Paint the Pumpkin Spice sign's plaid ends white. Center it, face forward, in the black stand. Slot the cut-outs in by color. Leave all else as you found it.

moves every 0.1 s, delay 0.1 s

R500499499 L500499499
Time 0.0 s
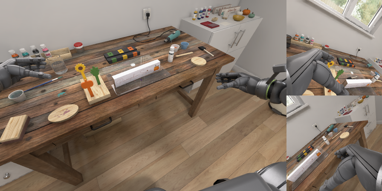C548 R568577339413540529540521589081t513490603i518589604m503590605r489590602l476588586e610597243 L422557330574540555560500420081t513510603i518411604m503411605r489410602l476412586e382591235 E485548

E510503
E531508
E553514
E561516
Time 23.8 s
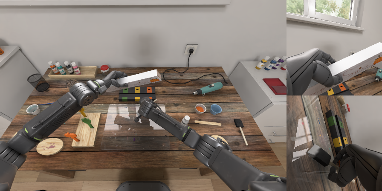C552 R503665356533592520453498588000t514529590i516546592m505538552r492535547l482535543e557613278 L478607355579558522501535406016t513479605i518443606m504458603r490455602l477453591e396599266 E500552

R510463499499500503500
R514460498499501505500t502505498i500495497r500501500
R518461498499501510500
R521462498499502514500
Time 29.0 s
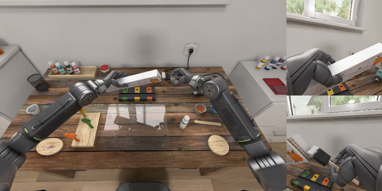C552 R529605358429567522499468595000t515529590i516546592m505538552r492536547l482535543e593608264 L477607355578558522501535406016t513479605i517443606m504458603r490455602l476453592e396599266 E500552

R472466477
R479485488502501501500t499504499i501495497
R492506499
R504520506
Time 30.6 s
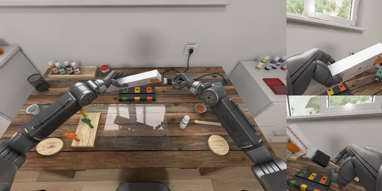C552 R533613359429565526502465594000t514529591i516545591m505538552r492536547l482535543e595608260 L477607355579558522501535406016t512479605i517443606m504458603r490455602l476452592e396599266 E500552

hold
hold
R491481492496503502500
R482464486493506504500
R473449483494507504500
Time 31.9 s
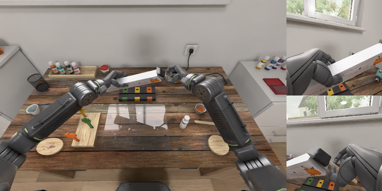C552 R522600356428563528510470595000t515529590i516545591m505538552r492536547l482535543e587613263 L478607355579558522501535406016t512479605i517443606m504458603r490455602l476452592e396599266 E500552

R516532512
R516532512
R516529511
R517514505
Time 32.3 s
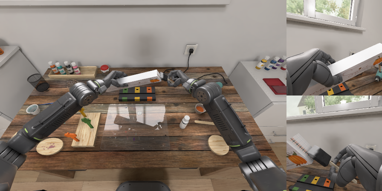C552 R527610360428563528510470595000t515529590i516545591m505538552r492536547l482535543e589612261 L477607355578558522501535406016t512479605i517443606m504458603r490455602l476452592e396599266 E500552

R517498499
R512490495
hold
R502496497
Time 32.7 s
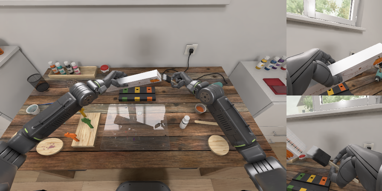C552 R532613361428563528510470595000t515529590i516545591m505538552r492536547l482535543e592610260 L477607355579558522501535406016t512479605i517443606m504458603r490455602l476452592e396599266 E500552

hold
hold
R491483493503499499500
R482466486506499498500
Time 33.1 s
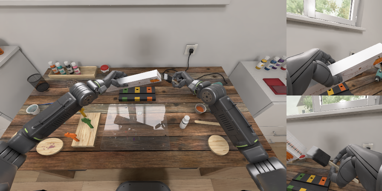C552 R533612361428563528510470595000t515529590i516545591m505538552r492536547l482535543e593610260 L477607355579558522501535406016t512479605i517443606m504458603r490455602l476452592e396599266 E500552

R473454480507499498500
R470454478505500499500
R472468484
R479486492
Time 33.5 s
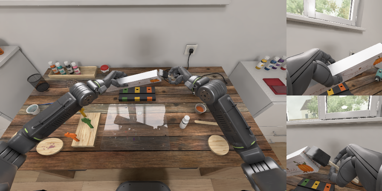C552 R525599355429563531509464593000t515529590i516545591m505538552r492536547l482535543e590612261 L478607355579558522501535406016t512479605i517443606m504458603r490455602l476452592e396599266 E500552

R491506501
R503518506
R511526509
R514529511
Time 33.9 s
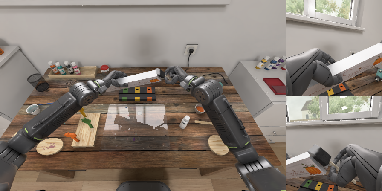C552 R522600356429563531509464593000t515529590i516545591m505538552r492536547l482535543e586613262 L478607355579558522501535406016t512479605i517443606m504458603r490455602l476452592e396599266 E500552

R515530511
R515530511
R515530511
R516527510
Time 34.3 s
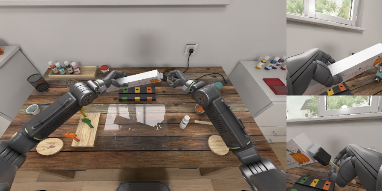C552 R526610360428562531509464593000t515529590i516545591m505538552r492536547l482535543e589613260 L477607355578558522501535406016t512479605i517443606m504458603r490455602l476452592e396599266 E500552

R517512505
R517496498
R513489495
hold
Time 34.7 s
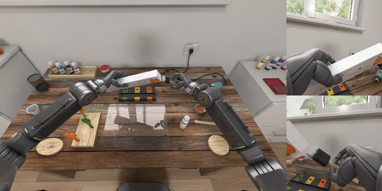C552 R532614361429562532509464593000t515529590i516545591m505538552r492536547l482535543e592611260 L477607355579558522501535406016t512479605i517443606m504458603r490455602l476452592e396599266 E500552

hold
hold
hold
hold
R502508496500499491500 L496497498508504510500
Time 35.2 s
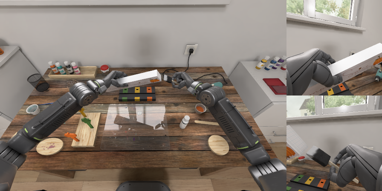C552 R533612361429563532509464593000t515529590i516545591m505538552r492536547l482535543e594610259 L477607355579558522501535406016t512479605i517443606m504458603r490455602l476452592e396599266 E500552

R504517493499497481500 L491495498516507520500
R504524490498496474500 L487494498523510527500
R504528489497495471500 L486494498526511530500
R504529489497495470500 L486494497527511531500
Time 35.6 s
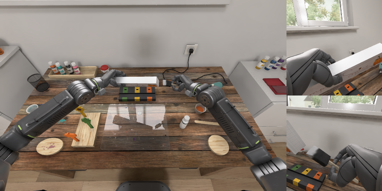C552 R534618359441575529499464593000t515529590i516545591m505538552r492536547l482535543e595609259 L475606355567569528486548414016t513479605i517443606m504458603r490455602l476452592e393595267 E500552

R503530489497495469500 L488495497527511531500
R499531490498495469500 L489496497526511531500
R493531492498495469500 L491497497526511531500
R486531494497495470500 L492497496526511531500
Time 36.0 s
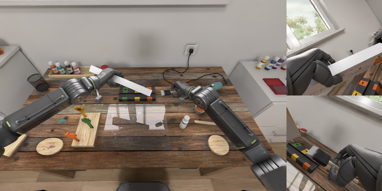C552 R535629356468592524483469594000t515529590i516545591m505538552r492536547l482535543e596608261 L470605355545578543457561434016t513479605i517443606m504458603r490455602l476452592e388587268 E500552

R480530496497495471500 L493499496527511531500
R473529498497495472500 L494500496527512531500
R467528501498496474500 L494501496526512531500
R460527503498496475500 L494502497526511531500
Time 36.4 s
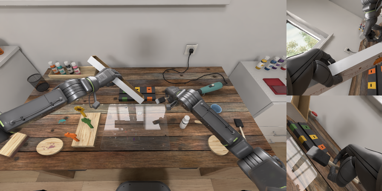C552 R530639355498598521469480593000t515529590i516545591m505538552r492536547l482535543e589610266 L467605355524575562429557459016t513479605i517443606m504458603r490455602l476452592e385582268 E500552

R453528505498496475500 L495503497526511531500t501486496l501501500
R447528506498496475500 L495505496527511531500
R445529506498496475500 L494505497527511531500
R454531505499496480500 L494507497527511531500
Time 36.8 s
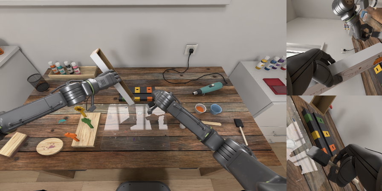C552 R516649356524595519461492592000t515529590i516545591m505538552r492536547l482535543e573613275 L465606355509560580408536483016t513479605i517443606m504458603r490455602l477452592e383578268 E500552

R467532503500497486500 L495507497526511531500
R482528501500498492500 L495508497526511531500
R492523500 L496508497526511531500
R498519499 L495509497527511531500
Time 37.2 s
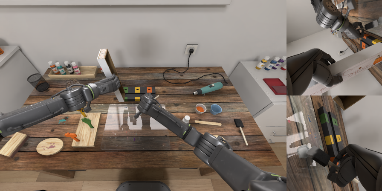C552 R506659358539590519458499591000t515529590i516545591m505538552r492536547l482535543e557613279 L463608355503536593400505501016t513479604i517443606m504458603r490455602l477452592e383577267 E500552

R500516498 L495509498526511530500
R499511498 L496507498518508522500
R498506498 L498504498510504512500
R498502498
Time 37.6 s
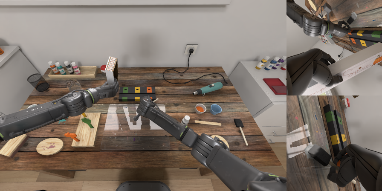C552 R505664357540590519457500590000t515529590i516545591m505538552r492536547l482535543e555613279 L461610355506513599404473509016t513479604i517443606m504458603r490455602l477452592e382578266 E500552

R498501497
hold
hold
hold
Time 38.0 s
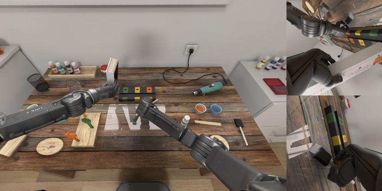C552 R504664357539590519457499590000t515529590i516545591m505538552r492536547l482535543e554613279 L460610354506511599405471509016t513479604i517443606m504458603r490455602l477452592e382578266 E500552

hold
R500499499
R500500498
hold
R500500498
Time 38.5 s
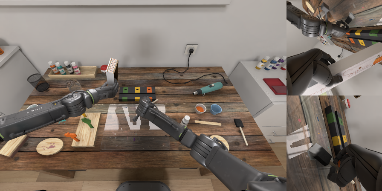C552 R504664357539590519457499590000t515529590i516545591m505538552r492536547l482535543e554613279 L461610354506511599405471509016t513479604i517443606m504458603r490455602l477452592e382578266 E500552

R501497497 Lt500487497l499500500
R506483496e511497503
R512468495
R513453493501497500500
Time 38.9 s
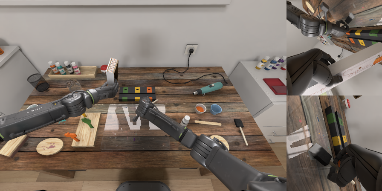C552 R504663356539590519457500591000t515529590i516545591m505538552r492536547l482535543e555614278 L461610354506511599405471509016t513479605i517443606m504458603r490455602l476452592e382578266 E500552

R511446491502494501500
R504441489504490501500
R498438488505487501500
R493435486506484501500 Li500511497l501501500
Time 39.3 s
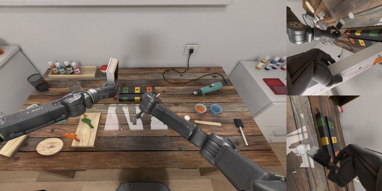C552 R507648354537590523453497588000t515529590i516545591m505538552r492536547l482535543e563612279 L460610354506511599405471509016t513479605i517443606m504458603r490455602l476452592e382578266 E500552

R491434485506483501500
R490434485507483501500e517485513
R490434485507483501500
R490434486507482501500e518474522
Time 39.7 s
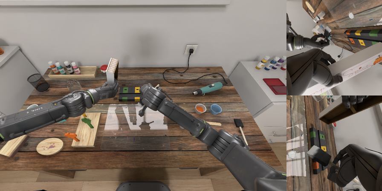C552 R504627350531588535438491578000t515529590i516545591m505538552r492536547l482535543e569609281 L460610354506511599405471509016t513479605i518443606m504458603r490455602l476453592e382578266 E500552

R490434486507482502500e522464528
R491434486507482502500e522459530
R491434485507482502500e522453530
R491434485507482501500e521445530
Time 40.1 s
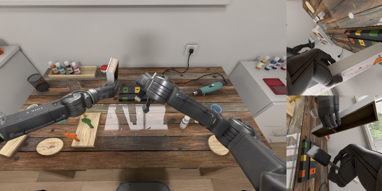C552 R501606347522585548424484563000t515529590i516545591m505538552r492536547l482535543e575599289 L460610354506511599405471509016t513479605i518443605m504458603r490455602l476453592e382578266 E500552

R490433485507482501500e523436529
R488432486507482502500e521429527 L501499499
R486431486507482502500e518425523
R482437489506483502500e511433518
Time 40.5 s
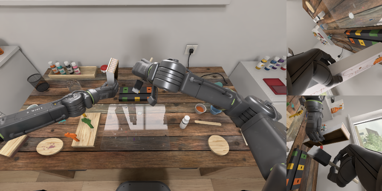C552 R497585343510581558414478546000t515529590i516545591m505538552r492536547l482535543e582581299 L460610354506511599405471509016t513479605i518443605m504458603r490455602l476453592e382578266 E500552

R478445492505485502500e498447515
R472459496504488501500
R466472500503491501500
R458486506502494501500
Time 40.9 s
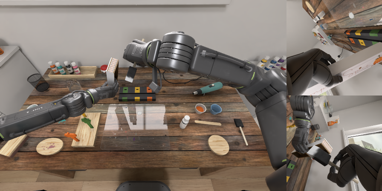C552 R490566340498577564408474529000t515529590i516545591m505538552r492536547l482535543e583562304 L460610355506511599405471509016t513479605i518443605m504458603r490455602l476453592e382578266 E500552

R451497511
R453508513
R461515513
R476513509
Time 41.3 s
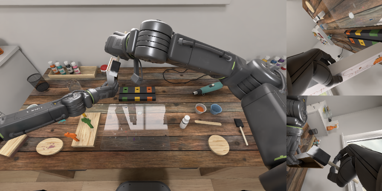C552 R475564343495576564407474524000t515529590i516545591m505538552r492536547l482535543e570560309 L461610354506511599405471509016t513479605i518443605m504458603r490455602l476453592e382578266 E500552

R489508504
hold
hold
R501500499
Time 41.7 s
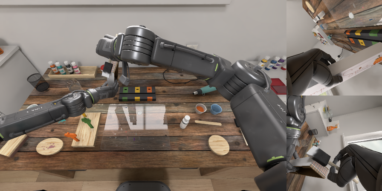C552 R469567345495576565407473524000t515529590i516545591m505538552r492536547l482535543e565562310 L461610354506511599405471509016t513479605i518443605m504458603r490455602l476453592e382578266 E500552

hold
R501502501499500500500
R501507504496500500500
R502507511495500499500
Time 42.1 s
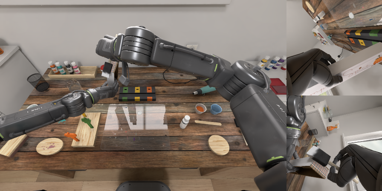C552 R469567346495576564407473524000t515529590i516545591m505538552r492536547l482535543e565562310 L461610354506511599405471509016t513479605i518443605m504458603r490455602l476453592e382578266 E500552

R505501520
R508494528498501500500
R510489532
R510487534
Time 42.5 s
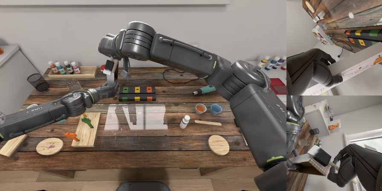C552 R470569351495579561406475525000t515529590i516545591m505538552r492536547l482535543e564561310 L461610354506511599405471509016t513479605i518443605m504458603r490455602l476453592e382578266 E500552

R510487534500500500500t501504499i501495497
R510487534
R510487534e496487502
R509485524
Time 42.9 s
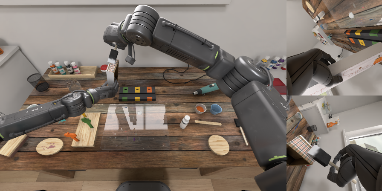C552 R472565363496580560406476526000t515529590i517545591m505538552r492536547l482535543e564558310 L461610354506511599405471509016t513479605i518443605m504458603r490455602l476453592e382578266 E500552

R507483505
R504489481501499501500
R501501459502498502500
R499515445502497504500
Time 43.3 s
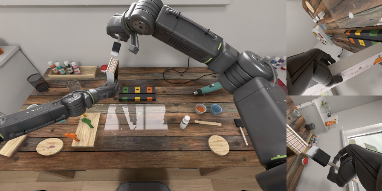C552 R474561367495579560406475525000t515528591i517545591m505538552r492536547l482535543e565555310 L461610354506511599405471509016t513479605i518443605m504458603r490455602l476453592e382578266 E500552

R497526439502497504500
R497528448501497504500
R496524468
R499515492
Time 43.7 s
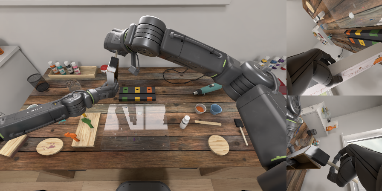C552 R473567350490578562407471522000t515528591i517545591m505538552r492536547l482535543e570563309 L461610354506511599405471509016t513479605i518443605m504458603r490455602l476453592e382578266 E500552

R503504513
R507495525
R509489531
R510487533e501487502
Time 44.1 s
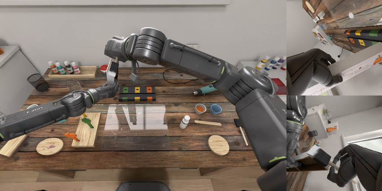C552 R473570351489578562407470521000t515528591i517545591m505538552r492536547l482535543e570565308 L461610354506511599405471509016t513479605i518443605m504458603r490455602l476453592e382578266 E500552

R510487534e501486502
R510487534 Ll502501500
R510487535
R509486524
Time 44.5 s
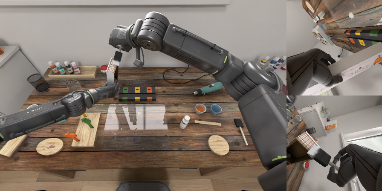C552 R476566362489578562407470521000t515528591i517545591m505538552r492536547l482535543e570561309 L461610354506511599405471509016t513480605i518443605m504458603r490455602l477453592e382578266 E500552

R507483505
R505484491 Ll499500500
hold
R502494492
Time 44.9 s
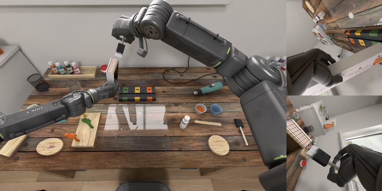C552 R478562367489578562407470521000t515528591i517545591m505538552r492536547l482535543e570557309 L461610354506511599405471509016t513480605i518443605m504458603r490455602l478453592e382578266 E500552

hold
hold
hold
hold
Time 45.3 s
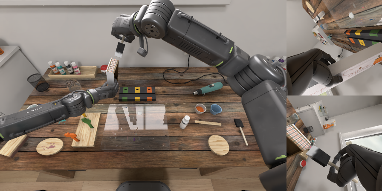C552 R478560365489578562407470521000t515528591i517545591m505538552r492536547l482535543e571557309 L461610354506511599405471509016t513480605i518443605m504458603r490455602l477452592e382578266 E500552

hold
hold
R502499498
hold
Rt501506498i500496498
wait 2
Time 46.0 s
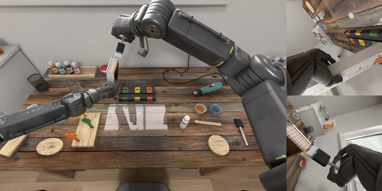C552 R478560365489578562407470521000t515529591i516545591m505538552r492536547l482535543e571557309 L461610354506511599405471509016t513480605i518443605m504458603r490455602l477452592e382578266 E500552

hold
R500500495
R496506478504501500500
R492513458507502500500
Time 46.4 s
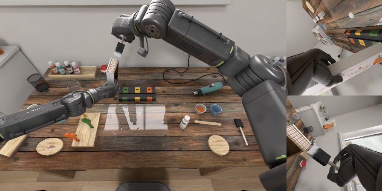C552 R478560365489578562407470521000t515529591i516546591m505538552r492536547l482535543e571557309 L461610354506511599405471509016t513480605i518443605m504458603r490455602l477452592e382578266 E500552

R487520444
R486524442504500501500
R488522459
R493518480
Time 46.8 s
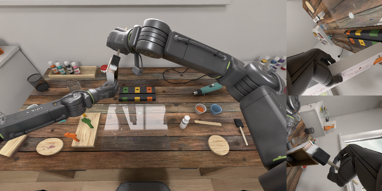C552 R475566351490574567407469520000t515529591i516546591m505538552r492536547l482535543e572563308 L461610354506511599405471509016t513480605i518443605m504458603r490455602l477452592e382578266 E500552

R500508504
R505499521
R509492530
R510488533
